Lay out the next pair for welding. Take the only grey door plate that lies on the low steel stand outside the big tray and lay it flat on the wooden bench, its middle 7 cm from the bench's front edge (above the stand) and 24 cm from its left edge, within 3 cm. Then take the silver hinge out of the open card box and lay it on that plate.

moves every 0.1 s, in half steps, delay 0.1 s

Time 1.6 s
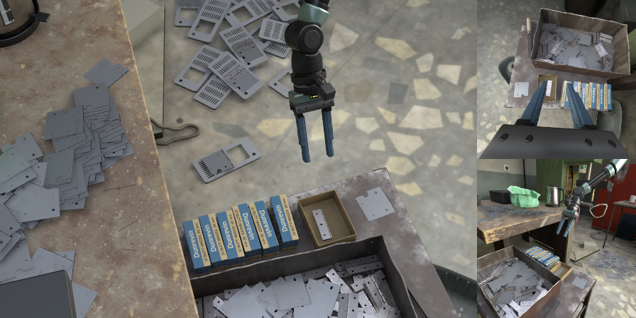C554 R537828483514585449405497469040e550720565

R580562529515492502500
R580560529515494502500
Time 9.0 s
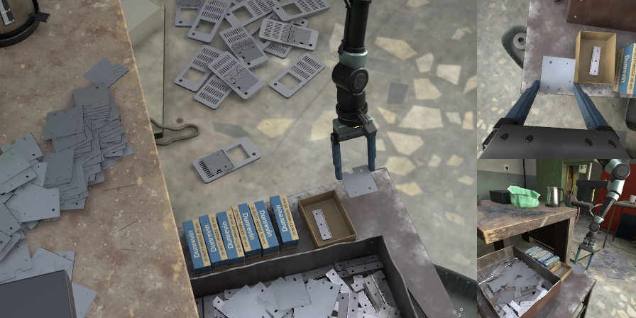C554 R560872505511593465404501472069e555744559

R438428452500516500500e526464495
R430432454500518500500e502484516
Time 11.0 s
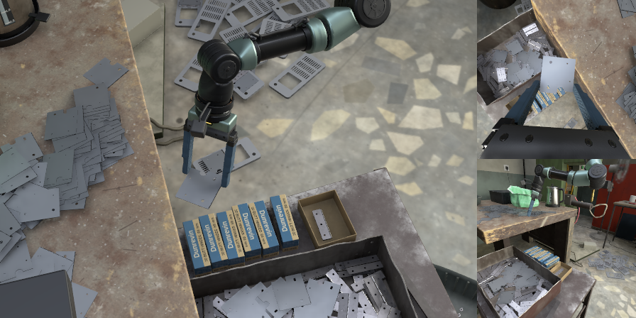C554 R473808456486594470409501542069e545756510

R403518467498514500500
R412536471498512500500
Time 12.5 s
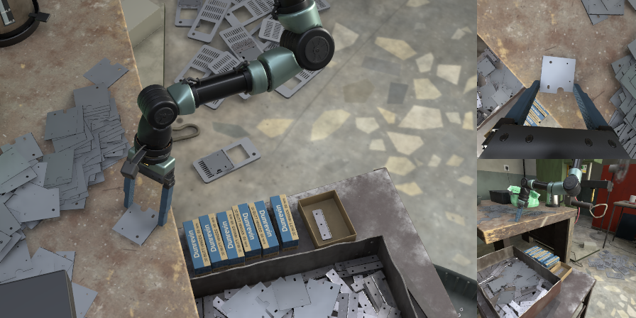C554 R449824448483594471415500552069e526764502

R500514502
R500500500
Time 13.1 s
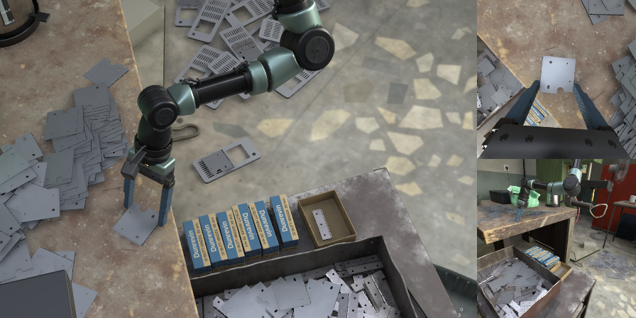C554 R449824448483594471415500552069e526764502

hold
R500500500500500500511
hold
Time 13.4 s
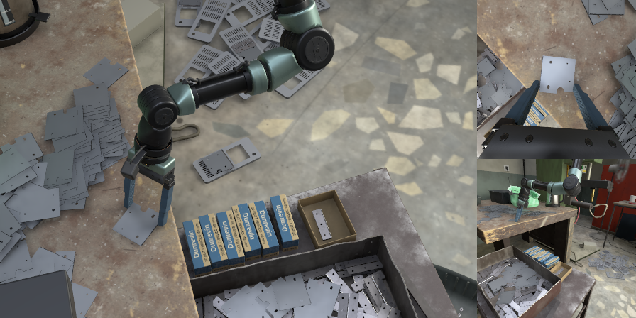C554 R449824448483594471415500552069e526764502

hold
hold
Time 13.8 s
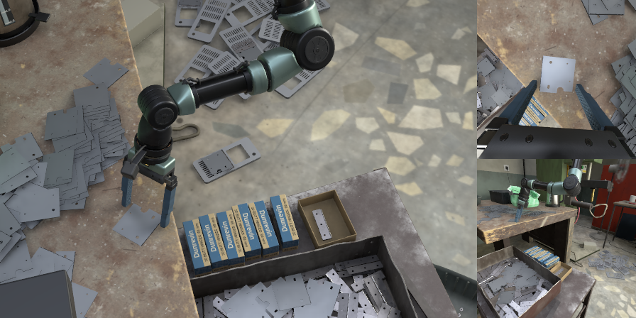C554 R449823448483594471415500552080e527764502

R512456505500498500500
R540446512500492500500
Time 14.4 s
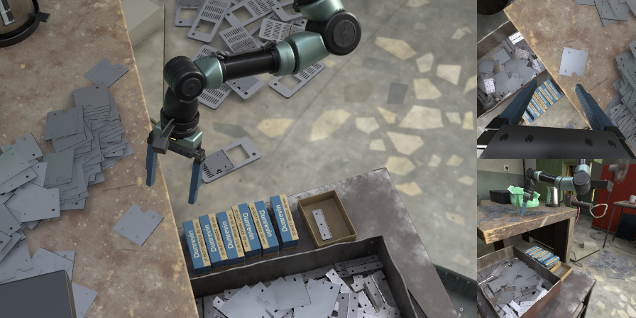C554 R468811454486594469409500542080e543758510

R602504536502478500500
R602514536502478500500
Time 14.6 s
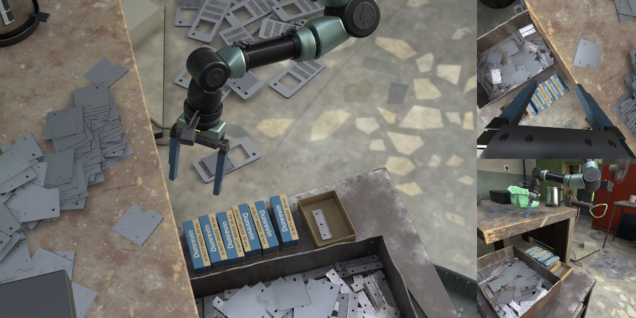C554 R479811458488594468406500534080e551753517

R600526534502476500500
R597538533502476500500e533470589
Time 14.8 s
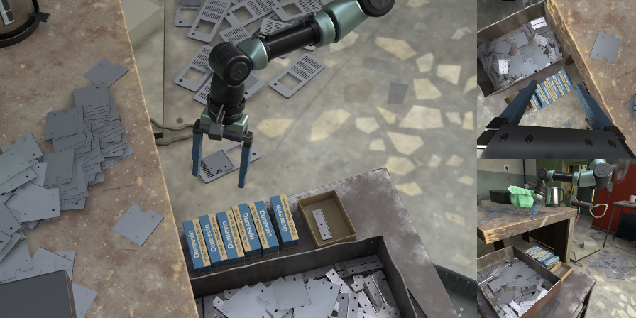C554 R490813462491594468403500525080e557749526

R593546532502476500500e510484596
R588554529500476498500e495494594
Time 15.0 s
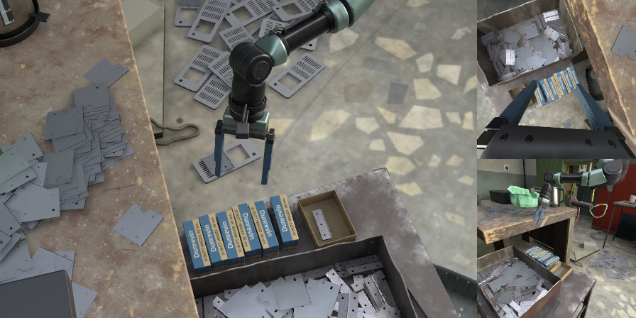C554 R498817465493594467402499519080e559747532

R586562528500476498500e485500586
R584564528500476500500e484498568
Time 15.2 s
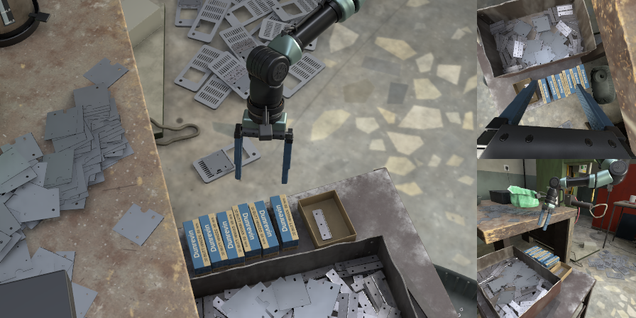C554 R510825468498594467400500507080e557747547

R582564529500476500500e490492548
R580566529500478500500e492492535
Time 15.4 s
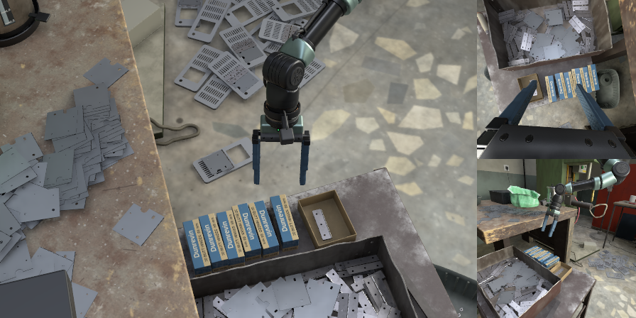C554 R519832471501594467400500498080e556746553

R577570528500480500500e488500526
R572574525502480500500
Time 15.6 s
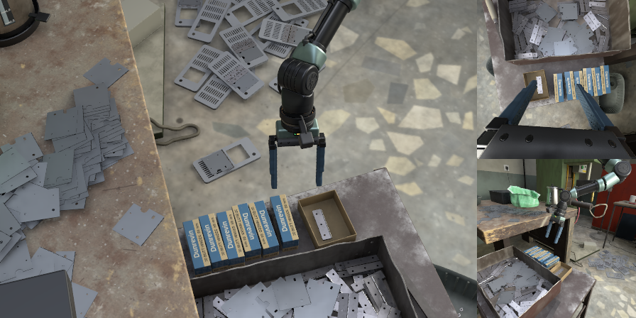C554 R528840475503594467401500490080e555745556

R566578522500480500500
R553586520500482500500
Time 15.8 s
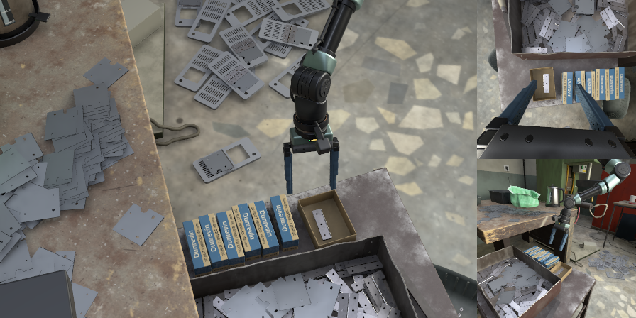C554 R534847476505594468401500484080e555746556

R539584515500486500500
R522572507
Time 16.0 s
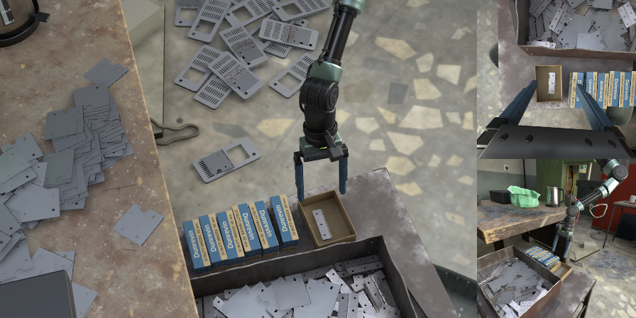C554 R539857478507594468403499478080e552748556

R509550504500498498500
R502524501e483516496
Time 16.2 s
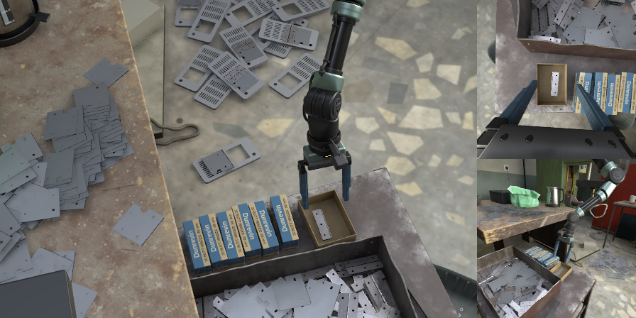C554 R541864479507594468403499476080e550752554

Re490508502
hold
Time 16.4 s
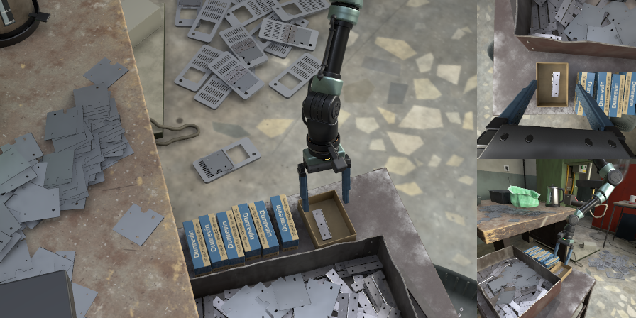C554 R541866479508594468403500476080e548754553

hold
R500512500500498500460
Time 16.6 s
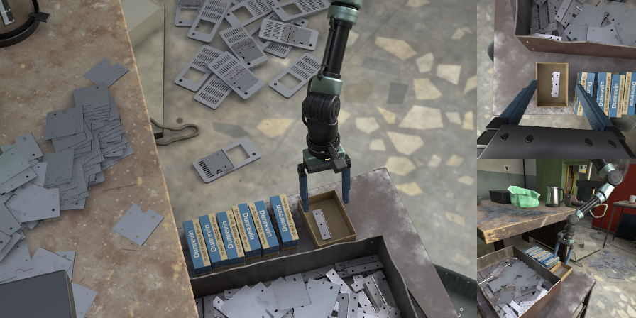C554 R541866479508594468403500476080e548754553

R500528500500498500460
R500540500500498500464
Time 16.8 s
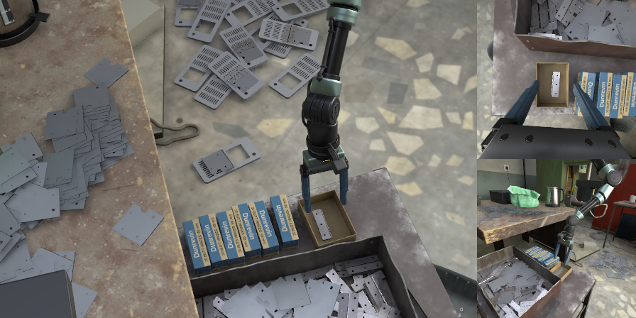C554 R541868479508594468403500475063e547754553

R500546500500498500500
R500550500500498500500
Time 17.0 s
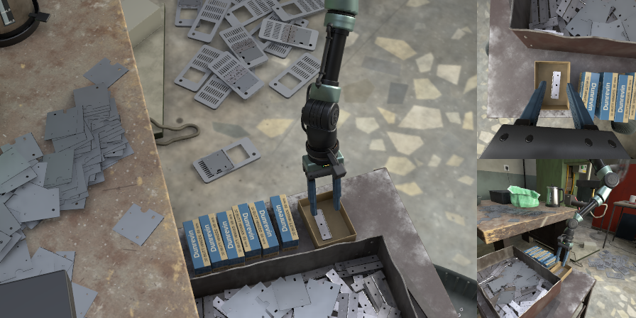C554 R541872479508594468403500474035e546757551

R500550500
R500548500
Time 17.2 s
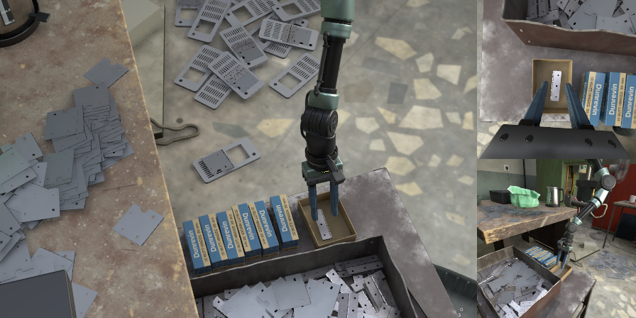C554 R541878479509594468404500474034e543759548

R500546500
R500538500
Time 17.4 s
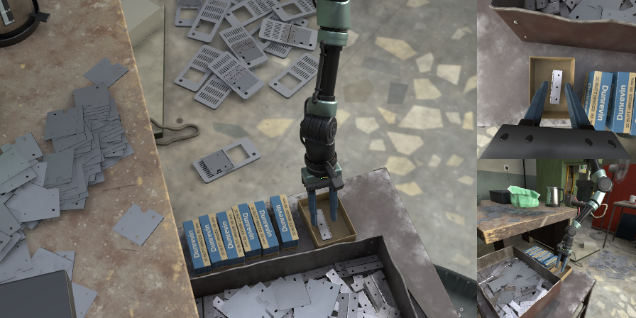C554 R541885479509594468403500474034e539763543

R500526500
R500512502
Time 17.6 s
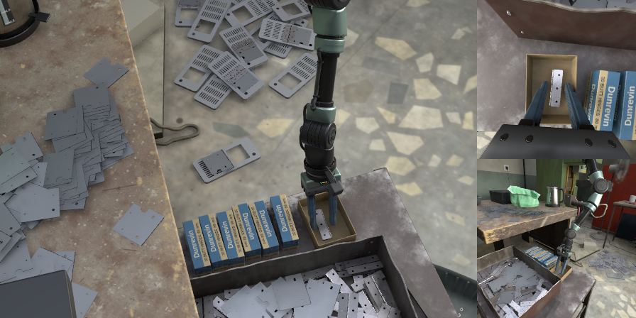C554 R541887479509594468404500474034e538764541

R500504500
hold
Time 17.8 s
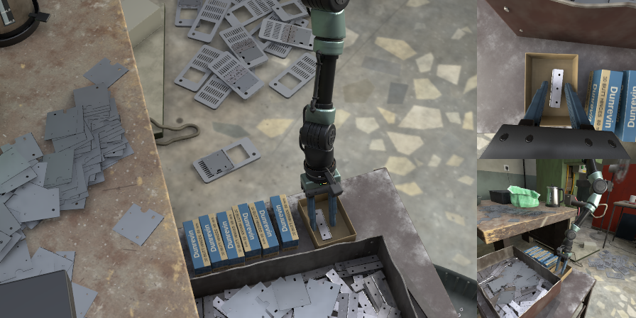C554 R541888479509594468403500474034e537765540

R500502500
R500502500500498500482
hold
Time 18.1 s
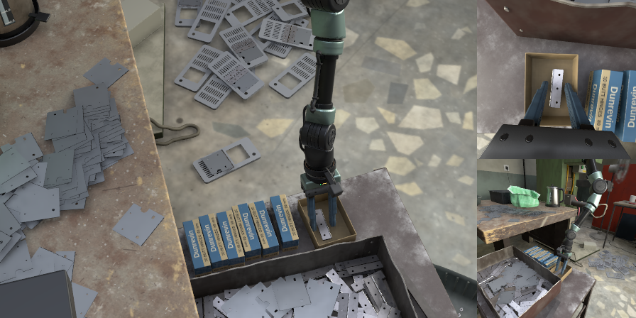C554 R541888479509594468404500473029e537765541

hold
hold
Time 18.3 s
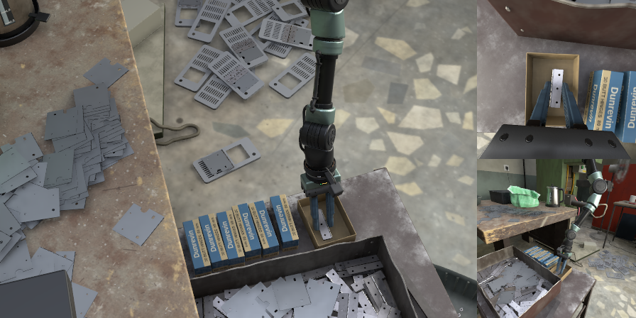C554 R541888479509594468404500473022e537765541

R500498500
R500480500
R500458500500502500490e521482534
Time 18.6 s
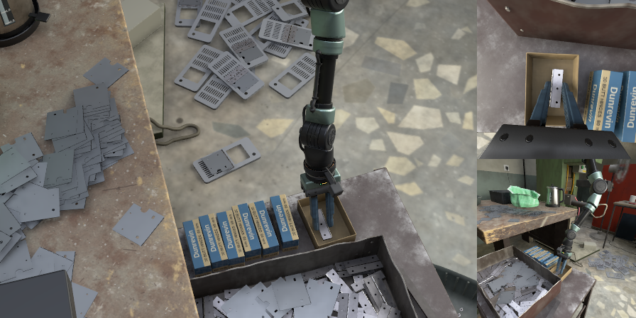C554 R541887479509594468404500473022e537765541

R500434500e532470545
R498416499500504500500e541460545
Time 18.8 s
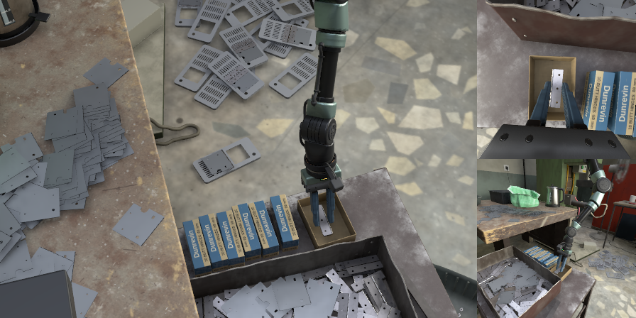C554 R542879479509594468403500474022e542761547

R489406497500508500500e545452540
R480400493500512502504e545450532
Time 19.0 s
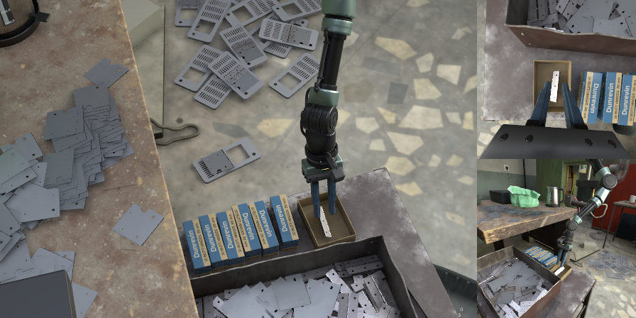C554 R541871479509594468403500476018e544758550

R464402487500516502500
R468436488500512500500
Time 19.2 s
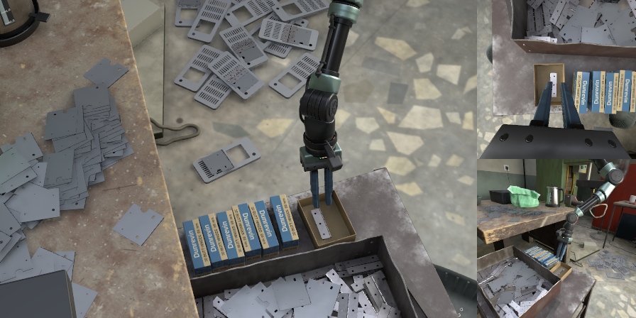C554 R537858477506594467402500482016e551751554

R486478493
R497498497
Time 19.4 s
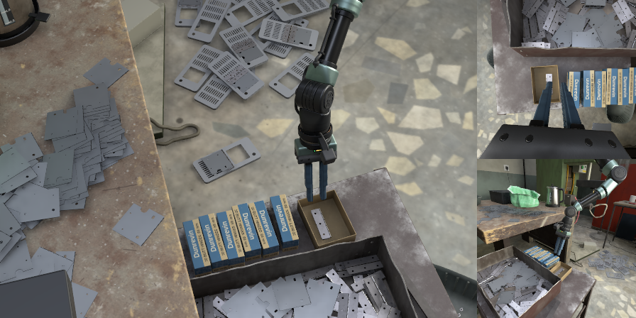C554 R535855477505594467401500484016e552750555

hold
R502504501500500500528
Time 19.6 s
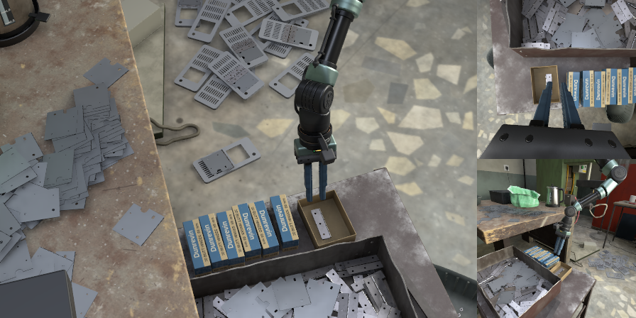C554 R535855477505594467401500484016e552750555

R507520504500496500500
R512538507500492500500
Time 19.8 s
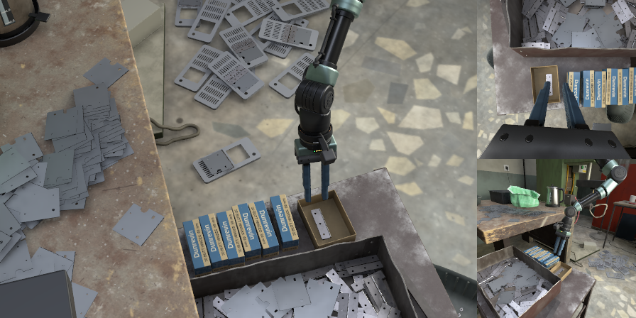C554 R536856477506594467401500484032e552750554

R517552510500488500500
R521556511500486500500
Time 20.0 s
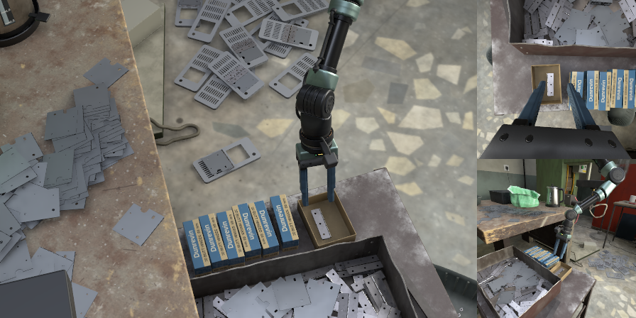C554 R538862478507594468402500479044e549753554

R519548510500488500500
R514536507500492500500
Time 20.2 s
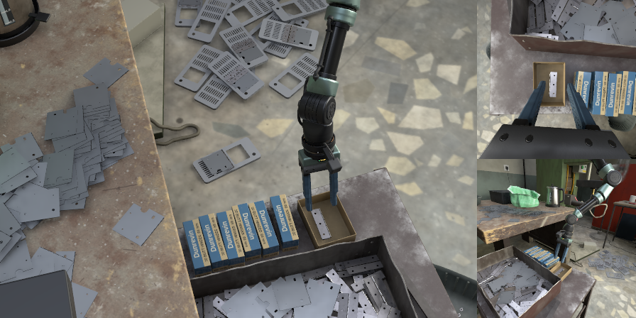C554 R539867479508594468403500475044e547754553

R507520504
hold
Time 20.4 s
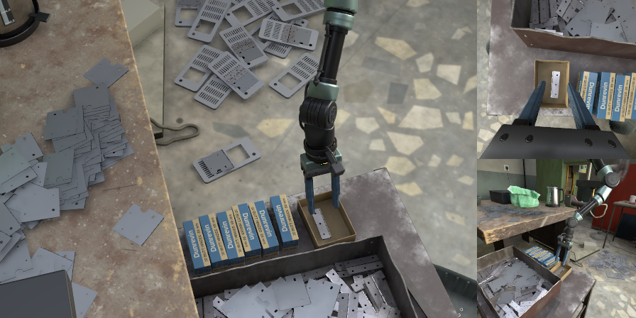C554 R541870480509594468404500473044e546756552

hold
hold
R500514500500498500490
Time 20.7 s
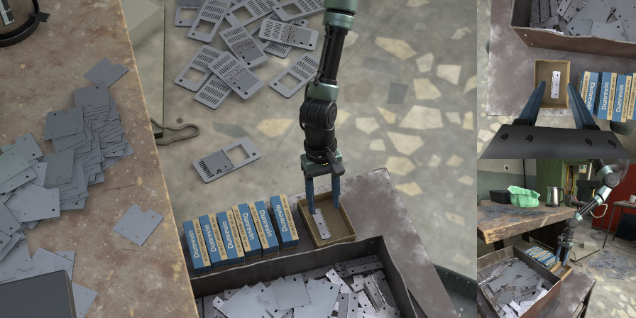C554 R541871480509594468404500473044e545757552

R500528500
R500540498500498500500
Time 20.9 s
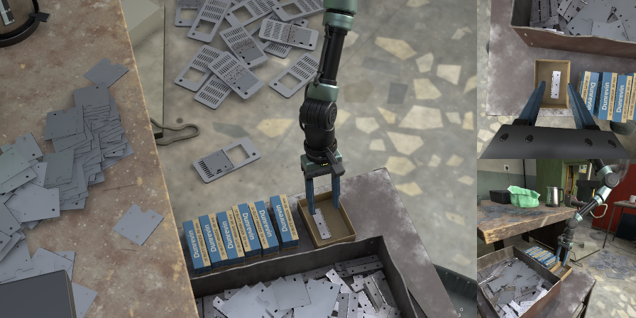C554 R541872480509594468404500472042e545757551

R500548498500498500500e470528479
R500550500
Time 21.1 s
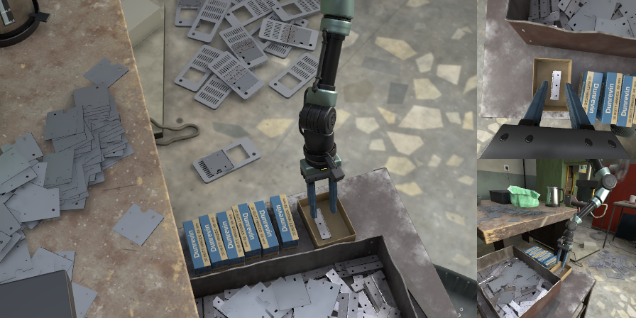C554 R541876480509594468404500471034e543759549

R502548501
R500538500
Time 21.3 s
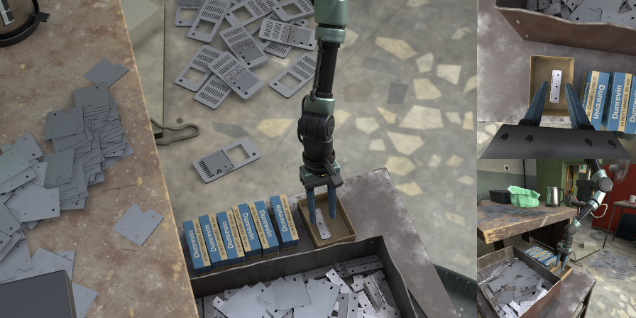C554 R541882480509594468404500471034e539763546

R500528500
R500514500
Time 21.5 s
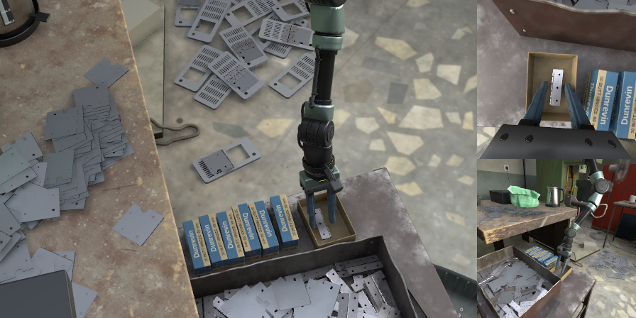C554 R541886480509594468404500471034e537764543

hold
R500502500500498500500
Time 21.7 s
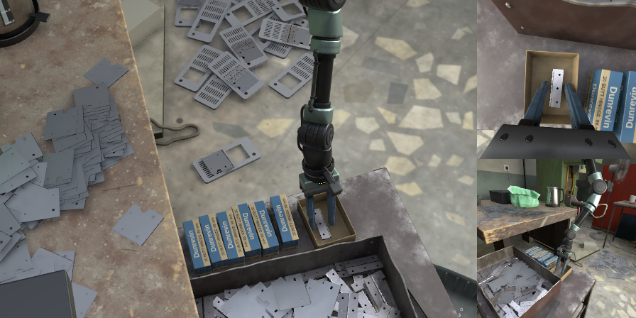C554 R541888480510594468404500471034e536765542

hold
R500502500500500500482
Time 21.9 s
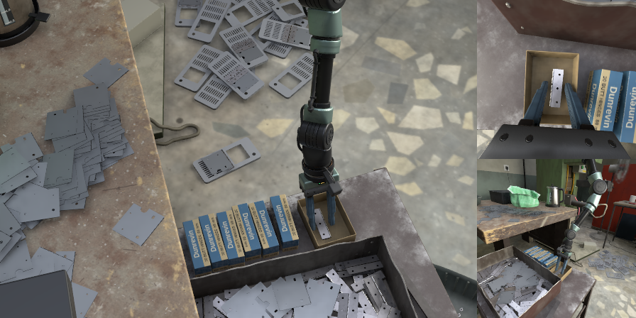C554 R541888480510594468405500470034e536765542

hold
hold
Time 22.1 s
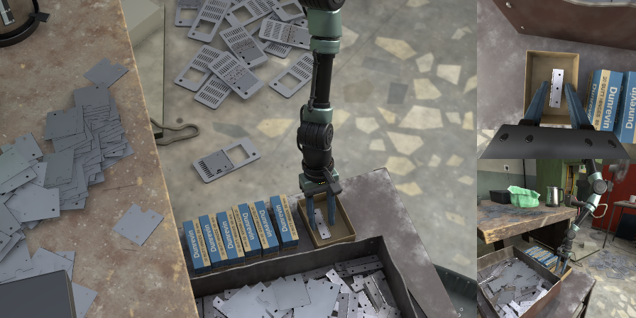C554 R541888480510594468404500471026e536765542

hold
R498498500
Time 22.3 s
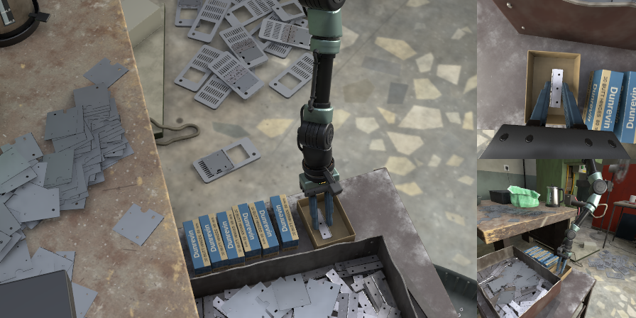C554 R541888480510594468404500471022e536765542

R498480500
R500458500500500500490
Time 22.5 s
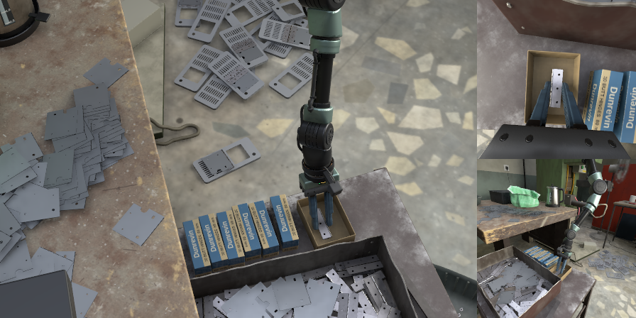C554 R541887480510594468404500471022e537765543

R500434500
R498416500500504500500
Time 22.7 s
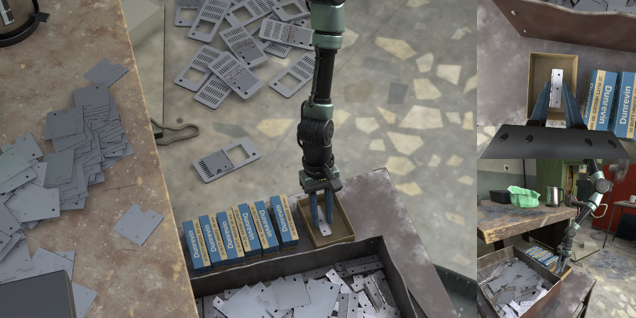C554 R541883480510594468404500471022e539763545

R491404496500510500500e542454543
R479400491500514500500
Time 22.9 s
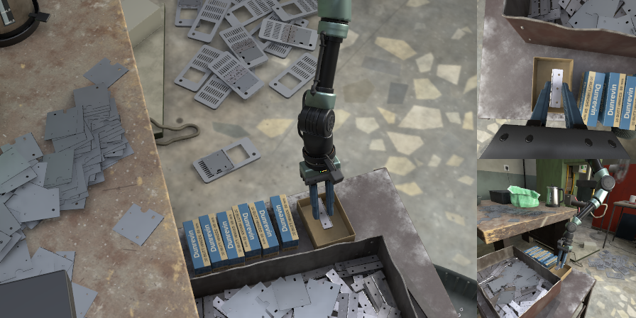C554 R541874480510594468404500472021e543759550

R465404484500516500500
R451408479500516502500
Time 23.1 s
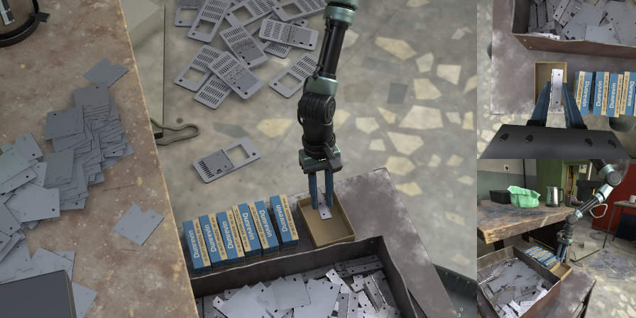C554 R539863479508594468403500476021e548753555

R440414474500518502500
R431420472498520500500e515490492
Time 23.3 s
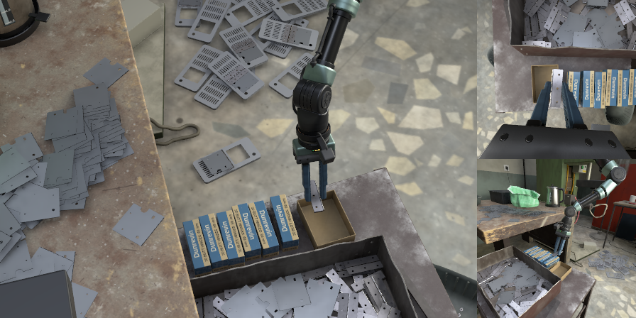C554 R532850476505594467401500484021e553748555

R427424471498522500500e509498485
R426426469500522500500
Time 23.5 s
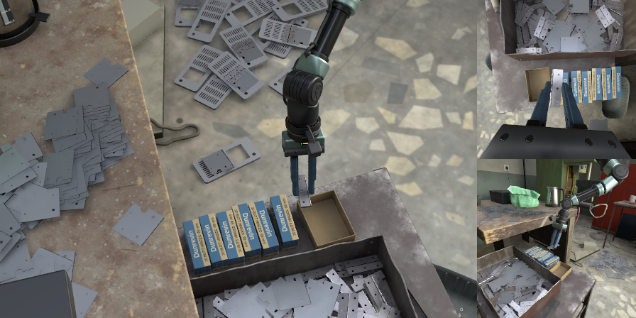C554 R526844474503594467400500490021e553748555

R426428469500522500500
R424428468500522500500
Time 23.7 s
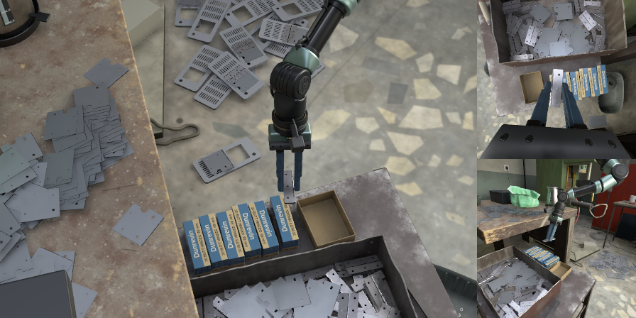C554 R516833470500594466400500501021e555748549

R424428470500522500500
R424430470498522500500
